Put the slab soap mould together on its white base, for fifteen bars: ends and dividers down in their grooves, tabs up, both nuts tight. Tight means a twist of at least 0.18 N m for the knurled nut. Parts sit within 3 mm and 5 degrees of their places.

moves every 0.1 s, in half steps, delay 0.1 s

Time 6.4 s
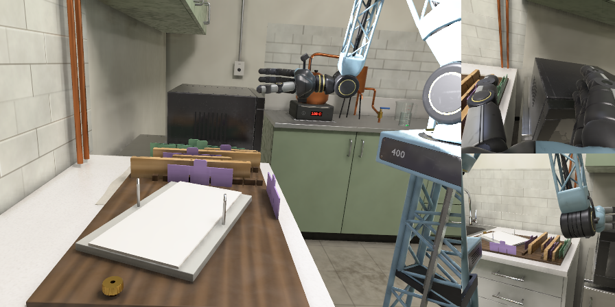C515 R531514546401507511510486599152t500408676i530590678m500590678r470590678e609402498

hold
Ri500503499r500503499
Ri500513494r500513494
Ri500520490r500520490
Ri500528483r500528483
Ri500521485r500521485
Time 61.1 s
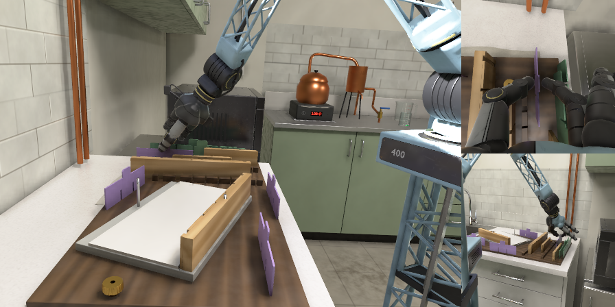C515 R456559492441580512505489599014t500480676i530612667m500518678r470612667e549417429

Ri500509493r500507493
Rr500504496
hold
Ri500502498r500505496
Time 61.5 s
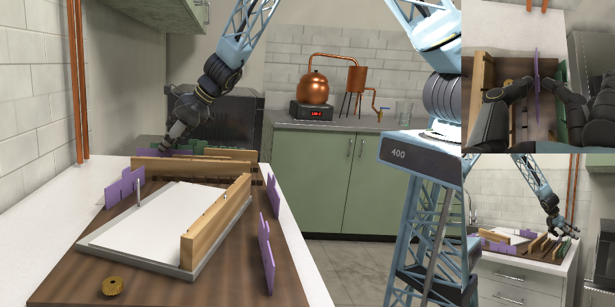C515 R456559492441580512505489599014t500480676i530622659m500517679r470619662e549417429

Rr500505496
R500496500r500505496
R500480500r500502498
R505464497t500499500m500502500
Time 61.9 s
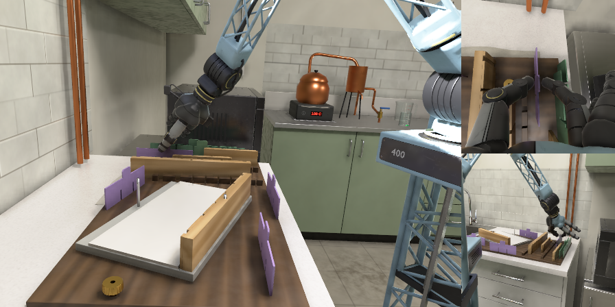C515 R456559492441580512505489599014t500480676i530624657m500517679r470624658e549417429

R519456482497500499500t500495500m500505500
R537464462497498499500t500492500m500508500
R555482442496496501500
R567498429496496501500
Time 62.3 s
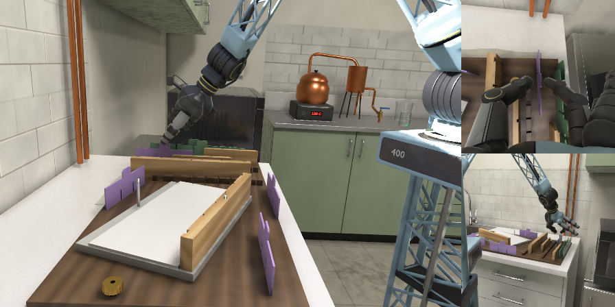C515 R459552489441580511505490599022t500476676i530624657m500522679r470625657e557410429

R572506425496496501500
R572508425496496501500
R568508433496496501500
R557510441494496499500
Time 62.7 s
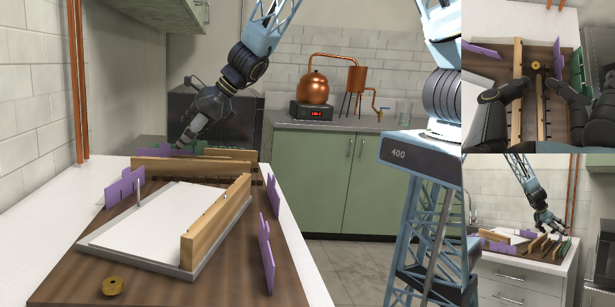C515 R473552474440580507502493600030t500472676i530624657m500525679r470625657e566404422

R540518460
R523524474497498499500
R509518489
hold
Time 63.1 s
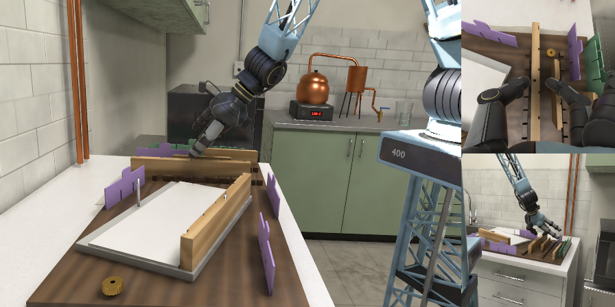C515 R482555465440580504500495600030t500472676i530624657m500525679r470625657e569403417

hold
R501516502500498500500
R500532500
R500540500
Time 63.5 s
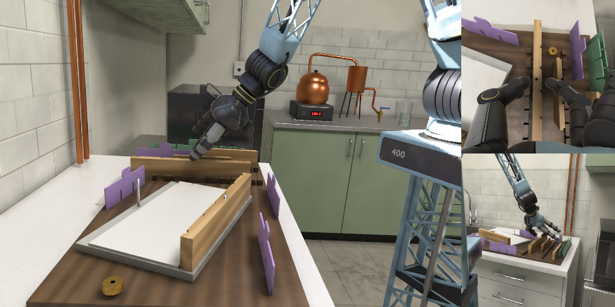C515 R483558465440580503499495600030t500472676i530624657m500525679r470625657e565406415

R500532500
R500518500
R500506500
hold
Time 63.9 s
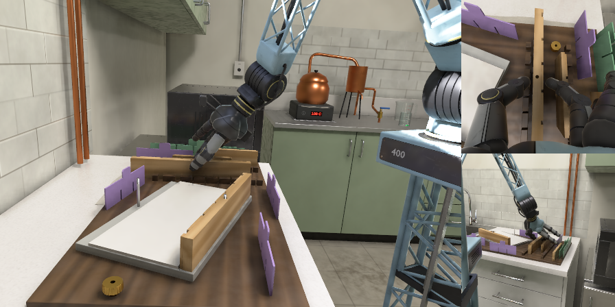C515 R482563465440580503499495600030t500472676i530624657m500525679r470625657e560410413

Rt500502500m500497500
Rt500505500m500494500
Rt500505500m500494500
Rt500505500m500494500
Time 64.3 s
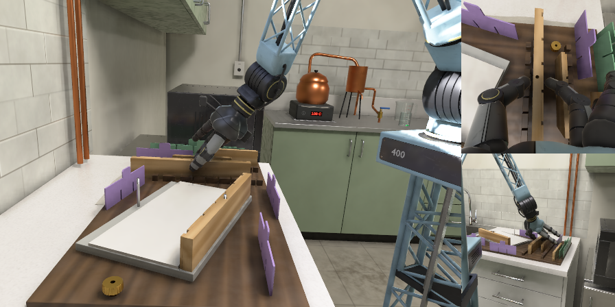C515 R482563465440580503499495600026t500474676i530624657m500523679r470625657e560410413

Rt500505500m500494500
Rt500505500m500497500
Rt500501500m500497499
Rt500509496i500497503m500483493r500496503
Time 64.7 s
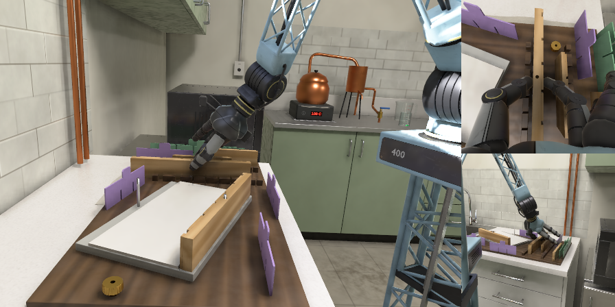C515 R483563465440580503499495600017t500478676i530624657m500519679r470625657e560410413

Rt500518492i500493506m500470485r500493506
Rt500524488i500493506m500462479r500493506
Ri500492506r500492506
R500492500i500492506r500492506
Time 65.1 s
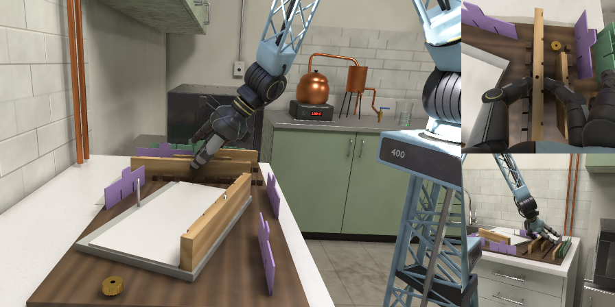C515 R482563465440580503499495600013t500480675i530618662m500517678r470618662e560410413

R500484500i500492506r500492506
R500472500t500523490i500492505r500492505
R500462500i500492505r500492505
R502448499i500492505r500492505
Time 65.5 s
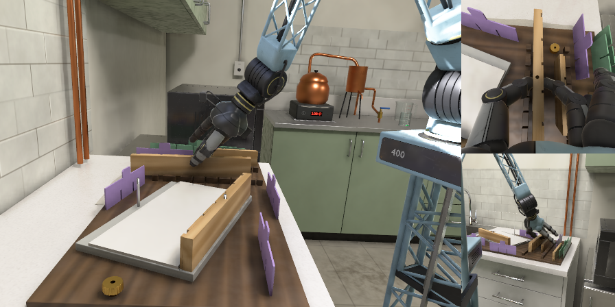C515 R482560465440580503499495600013t500480675i530608669m500517678r470608670e563408414

R503438501i500492505r500492505
R501442502
R498456501
R497476499
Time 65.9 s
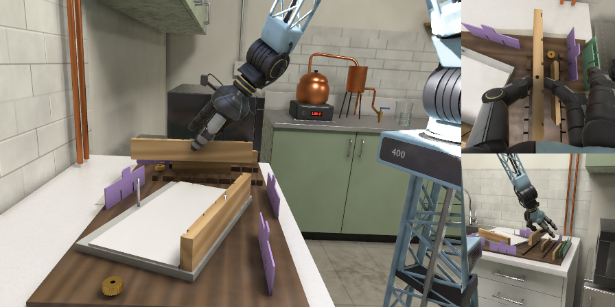C515 R483549465440580503499495600013t500480675i530600675m500517678r470600675e574400419

hold
hold
hold
R501478497500502500500
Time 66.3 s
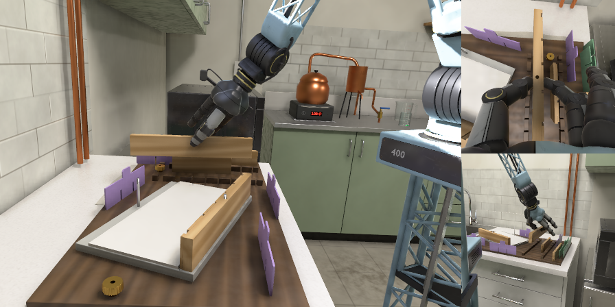C515 R482547465440580503499495600013t500480675i530599675m500517678r470599675e577398421

R499458491500508500500
R492458479500518500500
R487476468500528500500
R481492459500532500500e511502453
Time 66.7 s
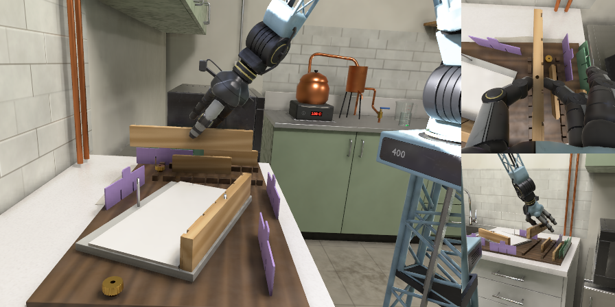C515 R482541462440580508508496600013t500480675i530599675m500517678r470599675e583394422

R485496461501532502500e501510438
R487498463501532502500e497516426
R486500459500532500500e497522415
R485500457500534500500e497528412
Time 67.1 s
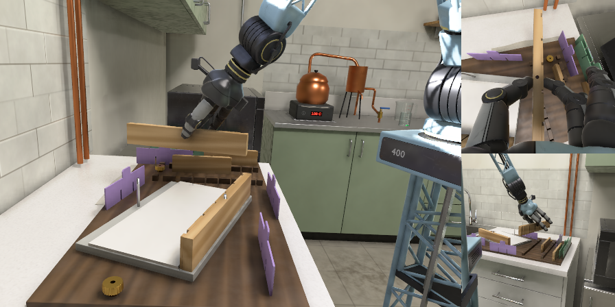C515 R479540455444580521530496595013t500480675i530599675m500517678r470599675e585395411

R483496458501536502500e497528415
R480498458501540502500e494530424
R479500452501542502500e492530435
R479500449503540501500
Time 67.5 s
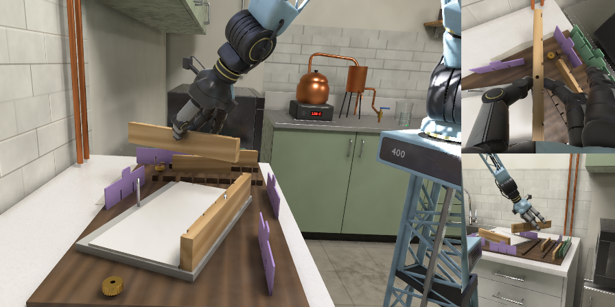C515 R475540447451580534553497585013t500480675i530599675m500517678r470599675e584400396

R481498455503538501500e483522468
R480498458500538500500e477522477
R479500456500540500500e471522486
R480500453500540500500e467524491
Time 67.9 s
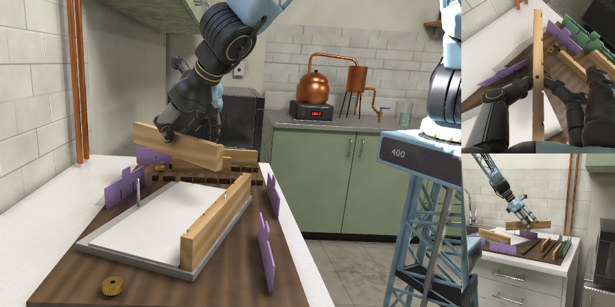C515 R472540438462580547574496567013t500480675i530599675m500517678r470599675e581405389

R479498456501538502500e462524495
R478498457501538502500e461526496
R480500458500538500500e456530496
R479500456500538500500e454532500
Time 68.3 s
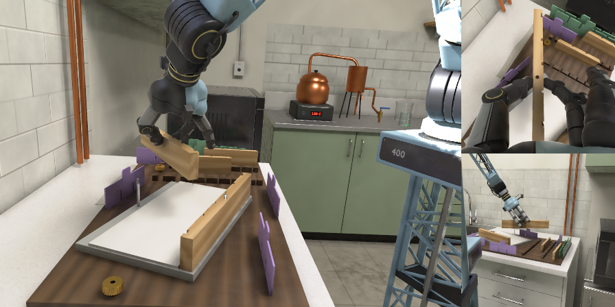C515 R468540428478579557591496541013t500480675i530599675m500517678r470599675e572411387

R480500458500538500500e451534503
R479498459500538500500e449536504
R480500458500538500500e447538505
R479500456500538500500e445542509
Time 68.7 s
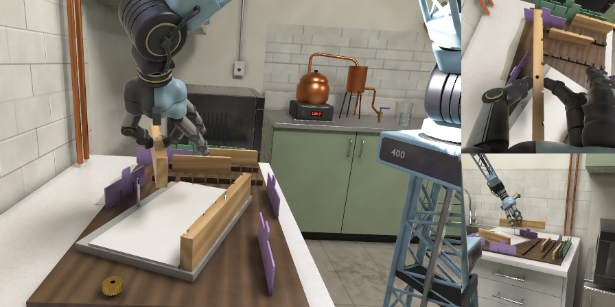C515 R464540420492579560598496519013t500480675i530599675m500517678r470599675e564416387

R479500459501540502500e444544510
R479500459501540502500e443546513
R480500460500538500500e444548514
R480500460500536500500e445550516
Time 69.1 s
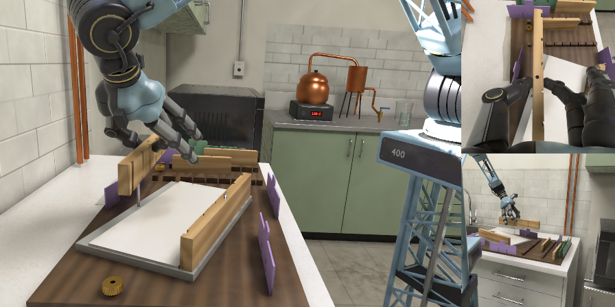C515 R461540411508579561600497491013t500480675i530599675m500517678r470599675e553425389

R482500467500534500500e449546518
R485498471500528500500e456538521
R490500478500522500500e467532518
R493498486500516500500e478522513
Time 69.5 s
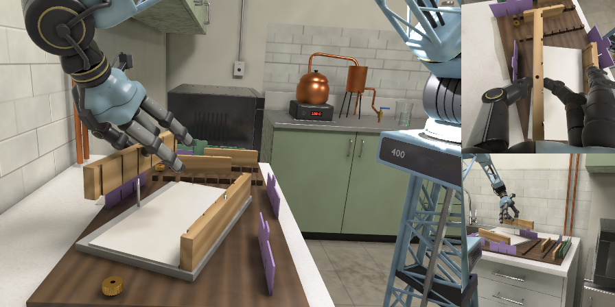C515 R458540404522579558595496469013t500480675i530599675m500517678r470599675e544434393

R497500492
hold
hold
hold
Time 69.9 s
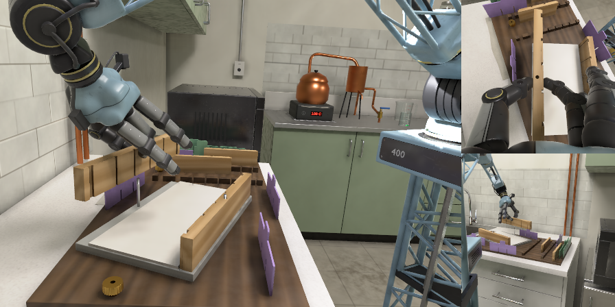C515 R457540403525579556593496464013t500480675i530599675m500517678r470599675e540437394

R498506501499500498500
R500512500498500497500e487508516
R500514500e483510521
R498512501499500498500e486508519
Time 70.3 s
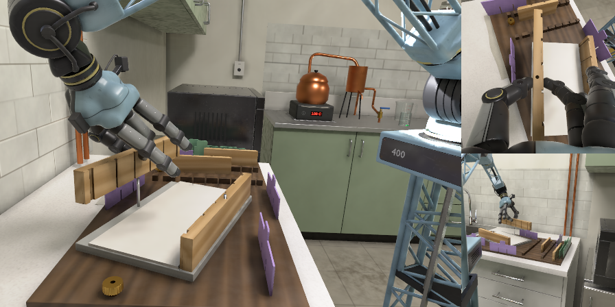C515 R457542403526579556593495464013t500480675i530599675m500517678r470599675e539438395

R500510500e490506514
R502510499e490504514
R500510500e490504514
R500510500e490506514
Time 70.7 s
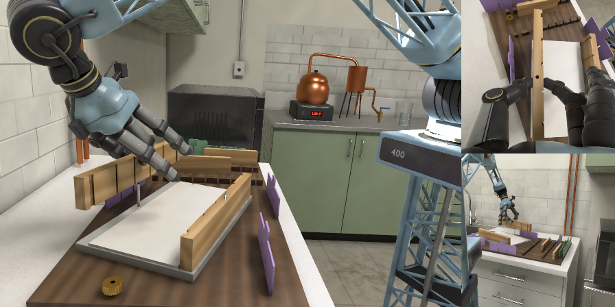C515 R457544403526579555593494464013t500480675i530599675m500517678r470599675e537439399

R500506500
hold
hold
hold
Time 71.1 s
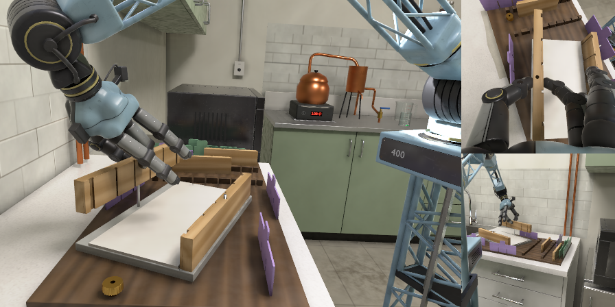C515 R457546403526579555593494464013t500480675i530599675m500517678r470599675e536440401

hold
R502502499
R502504499502500499500e492506510
R502508499e489508515
R500508500e490506517
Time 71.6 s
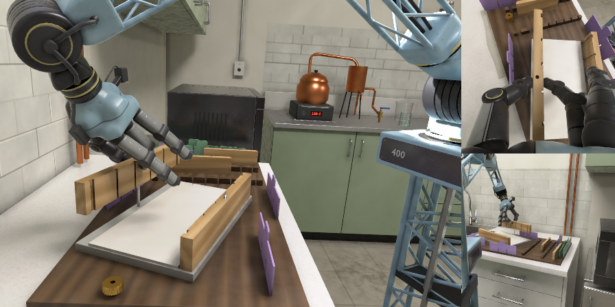C515 R457546402526579556593494464013t500480675i530599675m500517678r470599675e536440401

R500508500e491504516
R501508497e493504515
hold
hold
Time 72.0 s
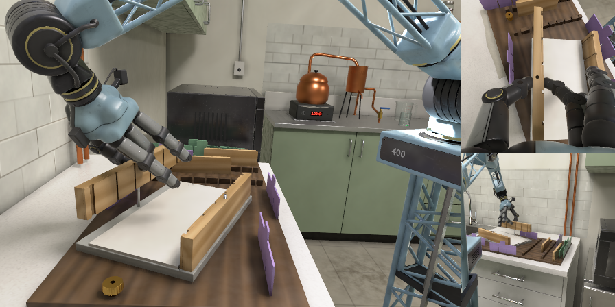C515 R457547402526579556593494464013t500480675i530599675m500517678r470599675e534441404

R501502502497500499500
R501498502e498496521
R501494502494500499500e498494528
R501490502e497494527
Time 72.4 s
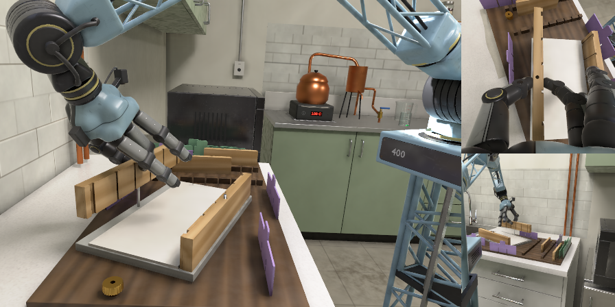C515 R457547402526579555593494465013t500480675i530599675m500517678r470599675e534440406

R500490500
R500494500498500501500
hold
hold
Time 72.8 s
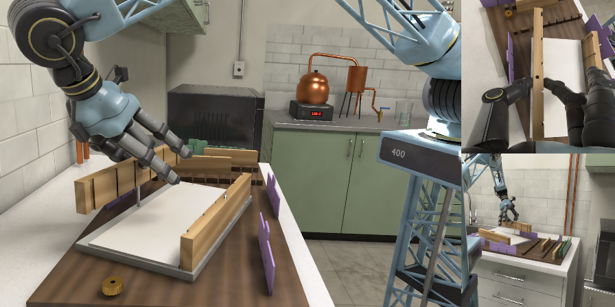C515 R457546403526580554593493465013t500480675i530599675m500517678r470599675e533440409

hold
hold
R500502500
R500504500501500502500
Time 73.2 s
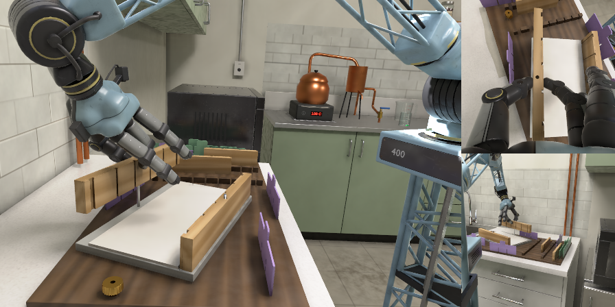C515 R457546403526580553593493465013t500480675i530599675m500517678r470599675e533439410

R500508500
R502508499
R502508499
hold
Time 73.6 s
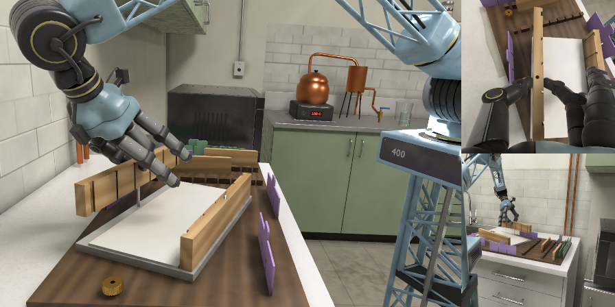C515 R457547403525580554593494465013t500480675i530599675m500517678r470599675e533440409

hold
hold
hold
hold
R500516500
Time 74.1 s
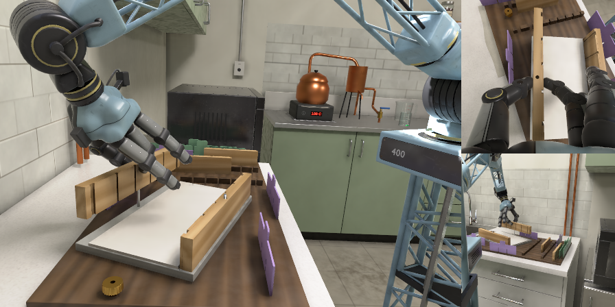C515 R457548403525580554593494465013t500480675i530599675m500517678r470599675e533440409

R500532500502500499500
R498544501
R498542501
R501530502
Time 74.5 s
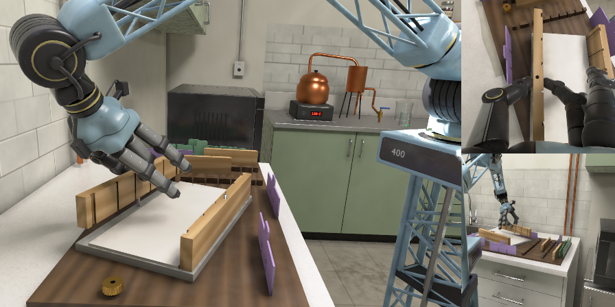C515 R457554403526580554593494465013t500480675i530599675m500517678r470599675e531443409

R500520500
R500512500
R500510500
hold
